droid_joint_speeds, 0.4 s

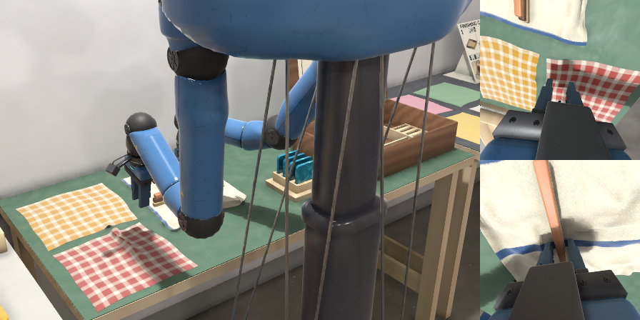R joints -21 27 64 0 -90 -67, 562 -30 828, 1 0 -100, 100 -3 1, 30. L joints -3 -3 120 -1 -107 -87, 436 198 917, 17 0 -98, -98 1 -17, 30. Torso joints 727. Base. Camera -855 792 1678, 74 -53 -42, -59 -81 -1

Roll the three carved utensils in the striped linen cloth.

[0.00, 0.00, 0.05, 0.00, -0.05, 0.00, 0.68, -0.02, 0.00, -0.01, 0.00, 0.00, 0.02, 0.69, 0.000, 0.000, 0.000, 0.000]
